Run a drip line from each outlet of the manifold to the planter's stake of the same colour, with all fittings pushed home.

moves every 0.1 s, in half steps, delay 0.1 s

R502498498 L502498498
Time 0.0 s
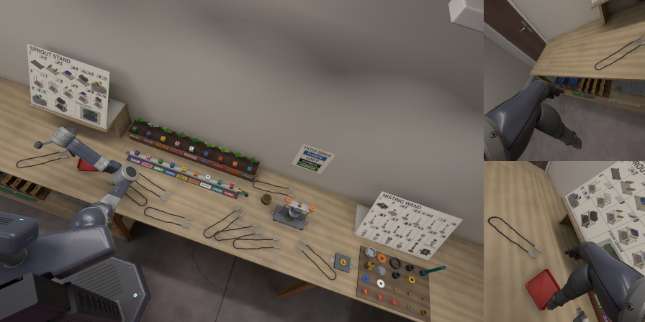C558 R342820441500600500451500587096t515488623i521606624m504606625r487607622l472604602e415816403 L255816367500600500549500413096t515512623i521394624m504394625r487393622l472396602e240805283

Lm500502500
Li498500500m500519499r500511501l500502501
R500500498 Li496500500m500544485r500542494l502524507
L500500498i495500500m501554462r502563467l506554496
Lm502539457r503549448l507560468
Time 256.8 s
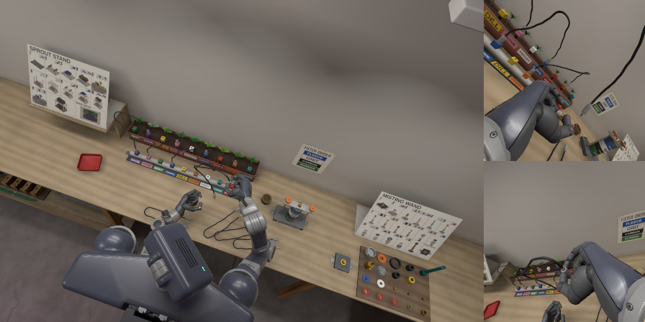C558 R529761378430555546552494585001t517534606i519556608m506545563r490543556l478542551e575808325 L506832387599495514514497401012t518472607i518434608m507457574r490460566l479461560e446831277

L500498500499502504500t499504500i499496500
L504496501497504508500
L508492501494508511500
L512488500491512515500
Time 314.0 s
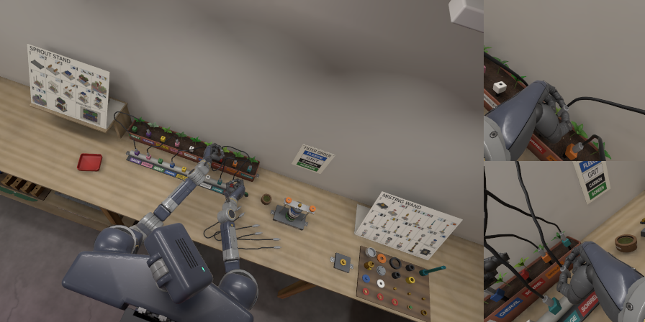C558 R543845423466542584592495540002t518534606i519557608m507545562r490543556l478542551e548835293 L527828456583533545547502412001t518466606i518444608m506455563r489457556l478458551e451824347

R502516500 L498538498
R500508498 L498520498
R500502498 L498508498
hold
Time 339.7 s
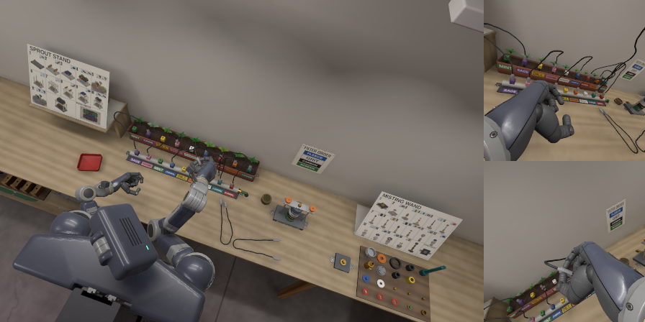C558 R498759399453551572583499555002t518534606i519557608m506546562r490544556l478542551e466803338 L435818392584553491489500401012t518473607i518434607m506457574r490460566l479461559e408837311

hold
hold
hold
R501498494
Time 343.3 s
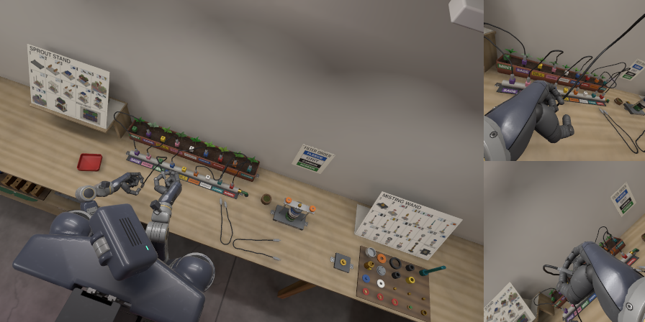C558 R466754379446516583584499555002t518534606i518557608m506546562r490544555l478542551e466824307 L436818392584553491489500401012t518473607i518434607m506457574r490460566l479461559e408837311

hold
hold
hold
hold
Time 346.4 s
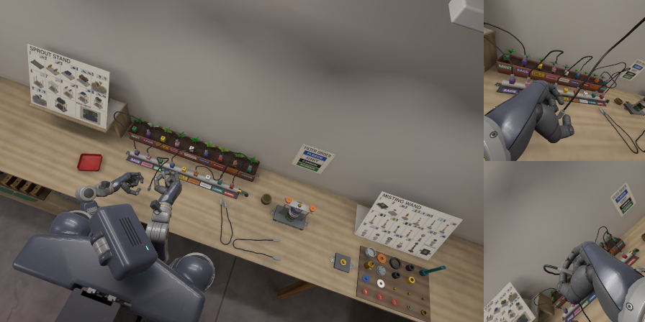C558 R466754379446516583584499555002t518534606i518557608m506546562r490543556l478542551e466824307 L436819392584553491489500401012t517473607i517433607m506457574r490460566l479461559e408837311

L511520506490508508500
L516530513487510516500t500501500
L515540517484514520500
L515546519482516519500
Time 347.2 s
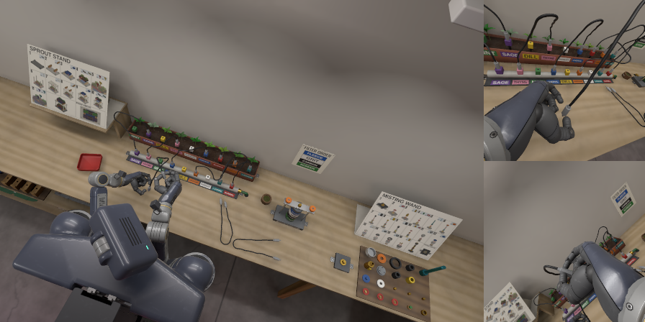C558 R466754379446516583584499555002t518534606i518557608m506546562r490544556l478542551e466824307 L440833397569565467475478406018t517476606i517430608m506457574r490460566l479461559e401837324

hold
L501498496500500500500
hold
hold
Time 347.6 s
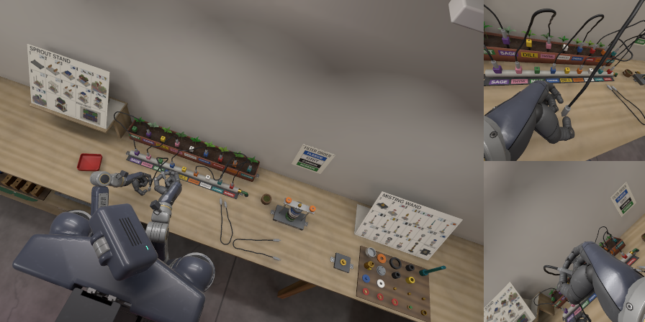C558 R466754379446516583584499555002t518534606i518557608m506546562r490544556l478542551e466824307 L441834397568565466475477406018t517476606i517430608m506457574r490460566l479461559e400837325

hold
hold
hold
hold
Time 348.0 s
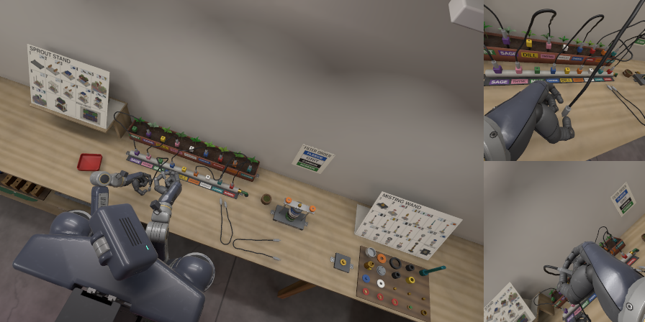C558 R466754379446516583584499555002t518534606i518557608m506546562r490544556l478542551e466824307 L441834397568565466475478406018t517476606i517430608m506457574r490460566l479461559e400837325

hold
L502500498i500501500
L509502495t501496500i501505500
L514504492498500500500
L509502494t500496500i500505500
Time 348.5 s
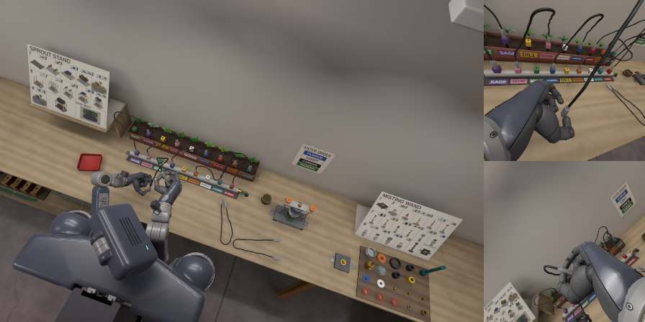C558 R466754379446516583584499555002t518534606i518557608m506546562r490544556l478542551e466824307 L442835397568565466475477406013t517474606i518433608m506457574r490460566l479461559e401837324

L505500497i500505500
Lt500498500i500505500
Lt500498500i500505500
Lt500497500i500505500
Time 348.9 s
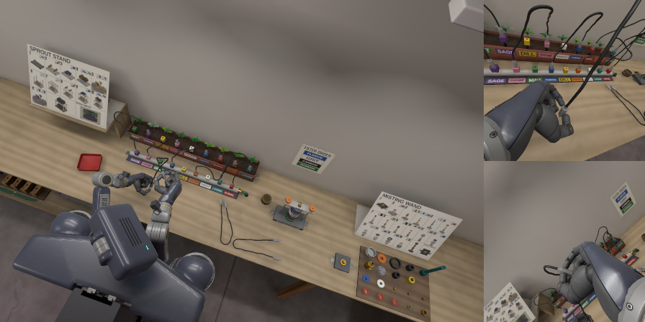C558 R466754379446516583584499555002t518534606i518557608m506546562r490544556l478542551e466824307 L443835397568565466475477406008t517471606i518438608m506457574r490460566l479461559e401837324

Lt500497500i500505500
Lt500496500i500505500
Lt501499499i501503498r500500499
Lt501492496i502508495m500500498r500500497l500499498
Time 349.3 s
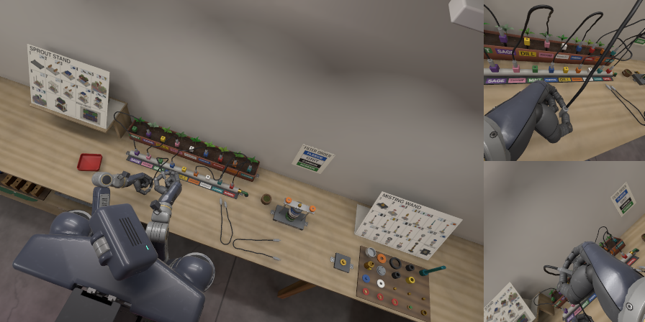C558 R466754379446516583584499555002t518534606i518557608m506546562r490544556l478542551e466824307 L443835397568565466475477406003t517468607i518443609m506457574r490460566l479461559e401837324

Lt502485492i503514490m500500497l501500497
Lt502484491i503515490m500500497r500500497l501499497
Lt502483491i503517489m500500497r500500497l501499498
Lm500500497r500500497l501499498
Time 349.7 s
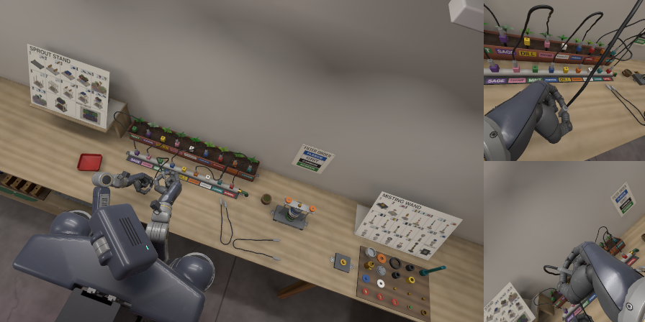C558 R466754379446516583584499555002t518534606i518557608m506546562r490544556l478542551e466824307 L443835397568565466475477406001t518466605i519443608m506457571r490460563l479460556e401837324

Lm500500497r500500497l500500498
Lm500500497r500500497l500500498
hold
Lm500500497r500499497l500499498
hold
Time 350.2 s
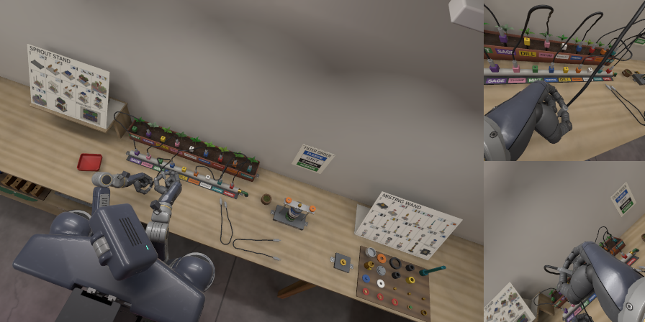C558 R466754379446516583584499555002t518534606i518557608m506546562r490544556l478542551e466824307 L443835397568565466475477406001t518466605i519443608m506457566r490460558l478460553e401837324

hold
Lm500499498r500499499l500499499
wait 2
R502506498502498500500 L500490498m500499500r500499499
R506516503502494502500 L503478496e488500512
R510534512506490503500 L507454495501500496500
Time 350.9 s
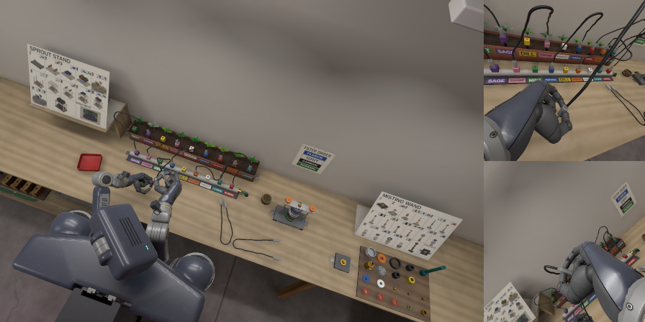C558 R466754379445515582583499555002t518534606i518557608m506546562r490544556l478542551e467824306 L442834397568565466475477406001t518466605i519443608m506455563r490458556l478458551e401837324

R515552521510486504500 L511430496499498492500
R519568530510482504500 L519412493500498488500
R522574534509480506500t502513493i503487491 L528404491501496484500
R522578534509482506500t502516491i504484489 L534404490501494482500
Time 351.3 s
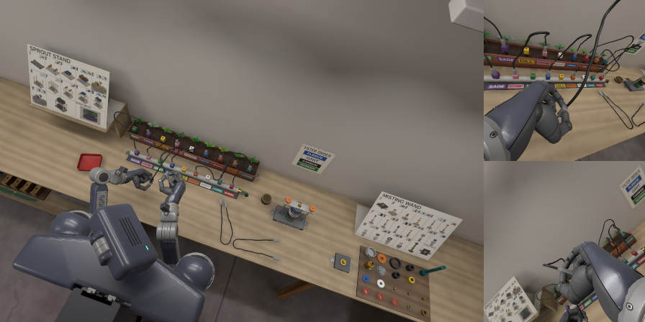C558 R468765384437510577577498564002t518534606i518557608m506546562r490544556l478542551e486834298 L445820396572561467475478406001t518466605i519443608m506455563r490457556l478458551e397836331

R520582534509484506500t502518489i504482487 L538406492503492482500
R519584532509486508500t503521487i505480485 L538410494505492485500
R522584526509490508500t503523485i505478483 L536414494506492487500
R525584521507492505500t504525483i506477481 L535416496508490489500
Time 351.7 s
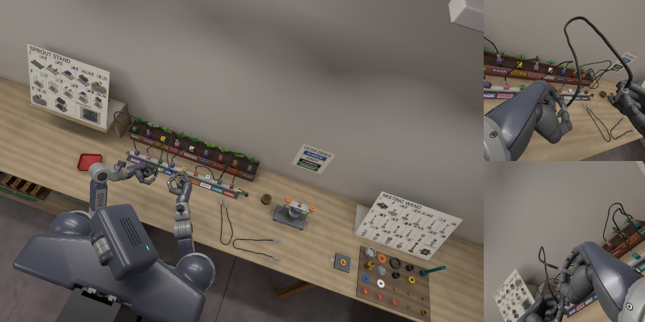C558 R472783392427502568568497573002t518534606i518557608m506546562r490544556l478542551e508837282 L453799395580552472477483404001t518466605i518443608m506455563r490457556l478458551e395833342

R526584515505492505500t503521487i505480485r500500499 L535416498509490494500
R527584509505494507500t502517490i504483488m500500499r499501498l500500499 L535414498511488496500e496456579
R528586503505498507500t501513493i503487491 L535412498513486498500
R528588501503500505500t501511494i503488492 L531414497512486500500
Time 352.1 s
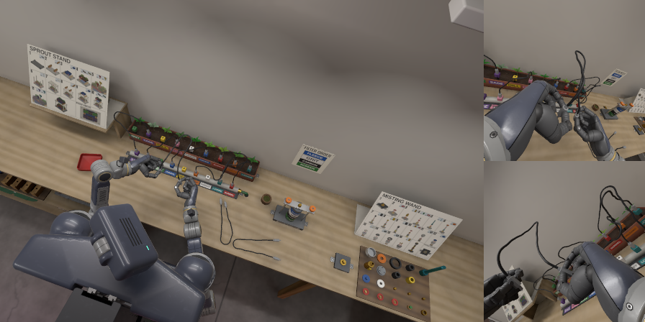C558 R478802395423495564564497577002t518535606i518557608m506546562r490544555l477542550e518835272 L461780395585550482485491402001t518466605i518443608m506455563r490457556l478458551e395826357

R526588501499502506500r500499500l501500500 L527418495514486502500
R522576502 L523434496512488502500
R516554503499504504500 L515456497508490501500
R508530501m500500501r500500501l501500501 L507478497
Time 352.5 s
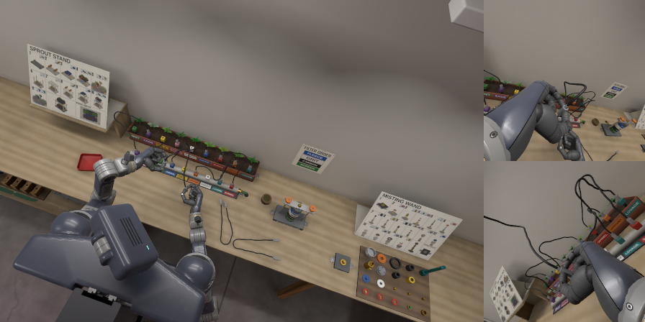C558 R485823396425492565565500576002t518534606i518557608m506546561r490543555l478542550e520833267 L468762396585552497496501400001t518466605i518443608m506455563r490457556l478458551e399809377

R502510500 L502492498
Lt501485492i504518488
L498498498
hold
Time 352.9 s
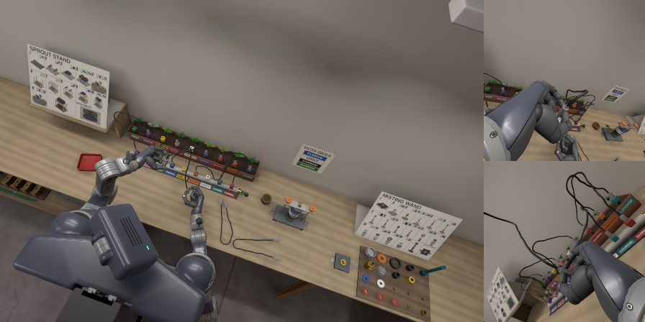C558 R486825397425491566566500575002t518534606i518557608m506546562r490543556l478542551e520833267 L469760396585552499497502400001t518466605i518443608m506455563r490457556l478458551e400808377

hold
hold
hold
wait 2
R498500498t501507497i502493496
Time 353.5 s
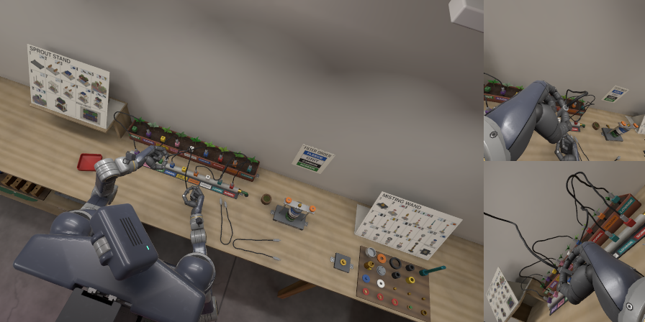C558 R486825397425491566566500575002t518534606i518557608m506546562r490543556l478542551e520833268 L468760396585552499497502400001t517465605i518443608m506455563r490457556l478458551e400808377

Rt500501500i500499500
Rt500499500i499501500
Rt500497500i499503500
Rt500496500i499504499
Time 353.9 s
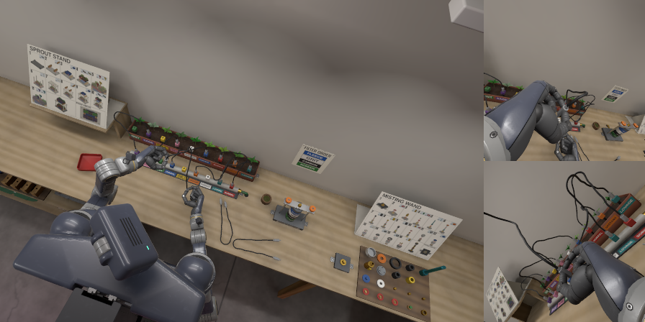C558 R485825397425491566566500575005t518533606i518559609m506546562r490543556l478542551e519833268 L468760396585552499497502400001t517465605i518443608m506455563r490457556l478458551e400808377

Rt500493501i499508499m500499502r500499502l500499501
Rt500497500m500499506r500498504l500499502
Rm500499506r501497505l501498505
Ri500501500m500500506r500499506l501499503
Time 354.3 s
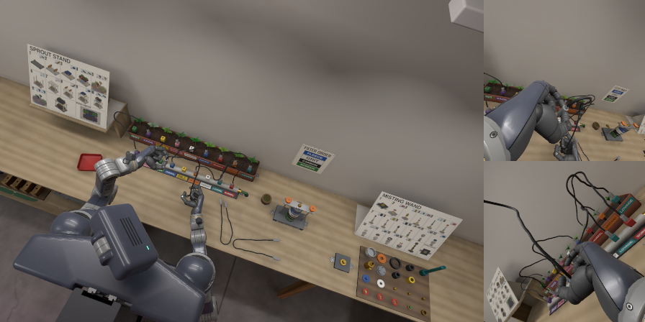C558 R485825397425491566566500575013t518528607i517566608m506544567r490541560l478541553e519833268 L468760396585552499497502400001t517465605i518443608m506455563r490457556l478458551e400808377

Rm500500505l501498504
R501500496m500499505r500500504l501498503
R505504493r500500502
R510510488r500500502l500500502
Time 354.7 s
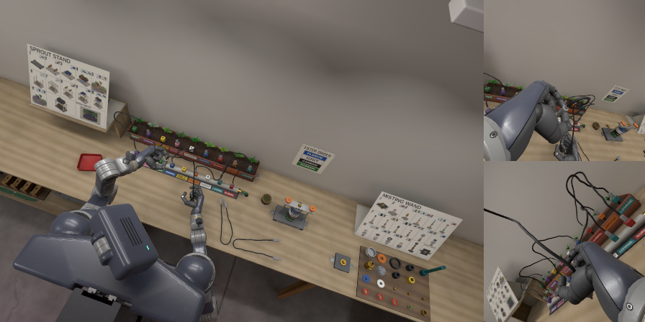C558 R486826396425491566566500575012t518528606i517566608m506543573r490540565l479538558e520833267 L468760396585552499497502400001t517465605i518443608m506455563r490457556l478458551e400808377

R520520481r500500501
R525524476e514490480
R525524474e512490480
R520518481e511492486
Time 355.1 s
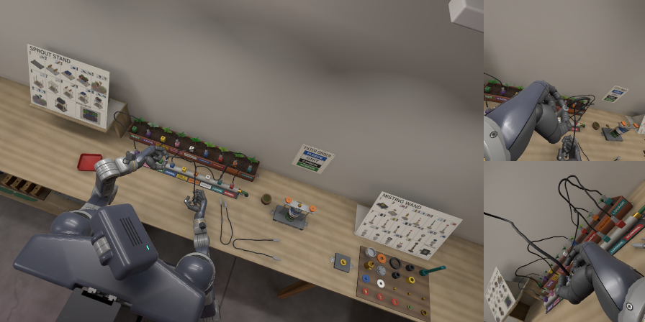C558 R491831392425491566566500575012t518528606i517566608m506543574r490540566l479539559e523831263 L468760396585552499497502400001t517465605i518443608m506455563r490457556l478458551e400808377

R508508489e505496495
R501502496
hold
hold
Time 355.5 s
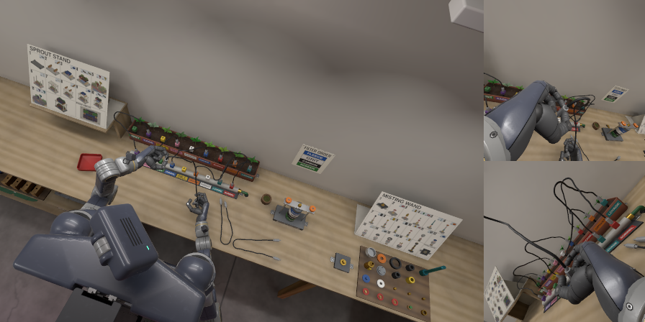C558 R492832391425491566566500575012t518528606i517566608m506543574r490540566l479539559e523830262 L468760396585552499497502400001t517465605i518443608m506455563r490457556l478458551e400808377

hold
hold
hold
hold
hold
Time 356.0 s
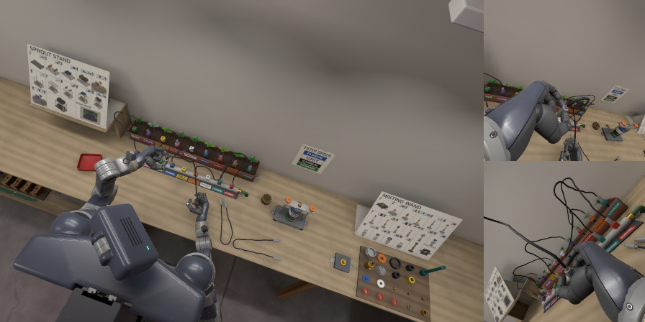C558 R492832391425491566566500575012t518528606i517566608m506543574r490540566l479539559e523830262 L468760396585552499497502400001t517465605i518443608m506455563r490457556l478458551e400808377

hold
hold
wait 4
Lt502485493i504518487
hold
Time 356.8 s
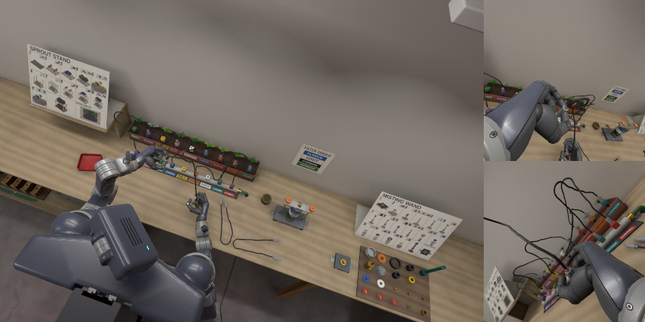C558 R492832391425491566566500575012t518528606i517566608m506543574r490540566l479539559e523830262 L468760396585552499497502400001t517465605i518443608m506455563r490457556l478458551e400808377

hold
R498498498494502497500t499496500i499504500
R498496498489506494500
R501492496481512491500
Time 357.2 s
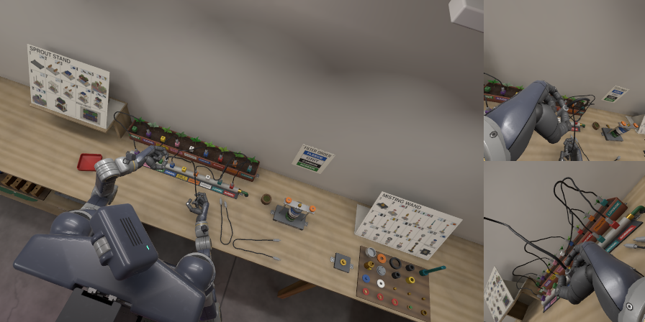C558 R492832391426494567567501574015t517526606i517569608m506543574r490540566l479539559e522830261 L469760396585552499497502400001t517465606i519443608m506455563r490457556l478458551e400808377

R501490496474516485500
R500486498471516483500t500499500
R502482500469514480500
R506480503469510478500
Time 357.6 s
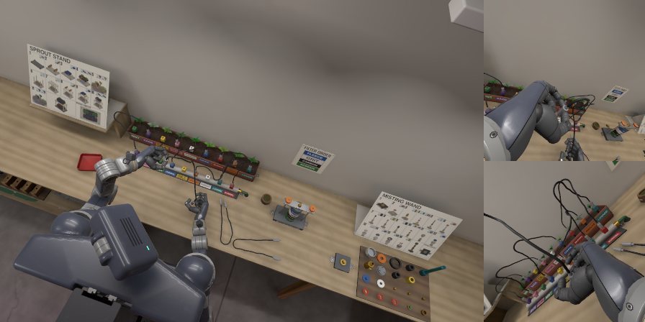C558 R493831391433513574575507566018t517524606i517570608m506543574r490540566l479539559e514831259 L468760396585552499497502400001t517465606i519443608m506455563r490457556l478458551e400808377

R508480503472506477500
R510482502478496478500
R512486500485486481500
R509492497492478486500
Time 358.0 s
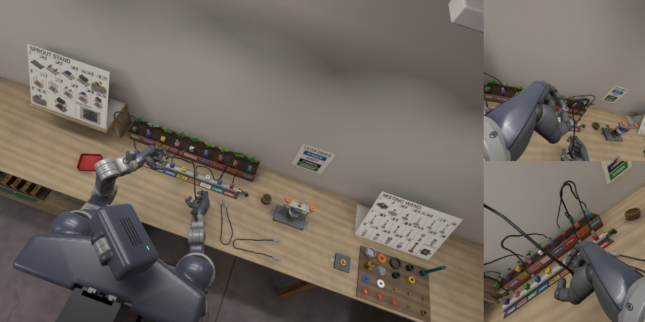C558 R495827392441538571578507562018t517524606i517570608m506543574r490540566l479539559e511834265 L468760396585552499497502400001t517465606i519443608m506455563r490457556l478458551e400808377

R507498495499474494500
R507502493502472498500
R507506493504472501500
R505510493506470503500
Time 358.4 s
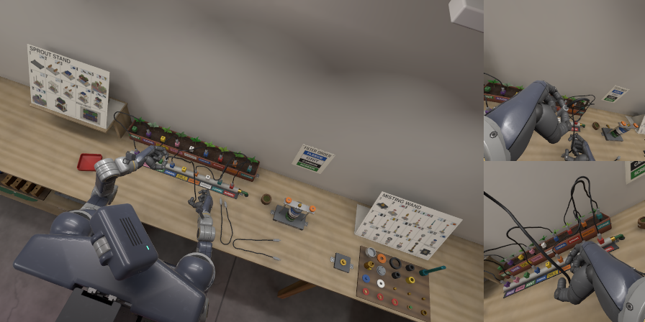C558 R496827391431544558566504575018t517524606i517570608m506543574r490540566l479539559e510835268 L468760396585552499497502400001t517465606i519443608m506455563r490457556l478458551e400808377

R504510490507468505500
R504510490508464510500
R504512490510462512500
R503512492510458514500
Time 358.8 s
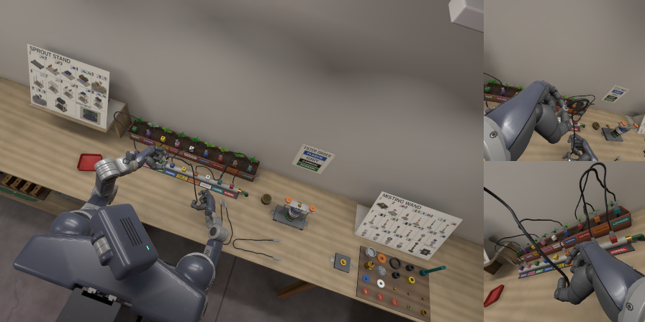C558 R497830388417538541545503589018t517524606i517570608m506543574r490540566l479539559e508836273 L468760396585552499497502400001t517465606i519443608m506455563r490457556l478458551e400808377

R501512492508456514500
R498512489507460516500 Lt503486494
R494514487506464513500
R492512486505474509500e485496552
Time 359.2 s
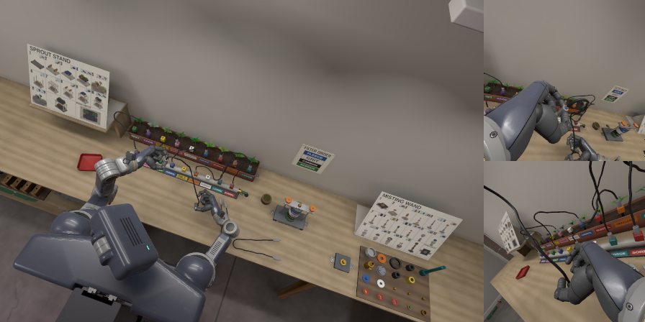C558 R497832386405526515516500599018t517524606i517570608m506543574r490540566l479539559e501837289 L468760396585552499497502400001t517465606i519443608m506455563r490457556l478458551e400808377

R492508488503486507500
R495506491500494502500
hold
hold
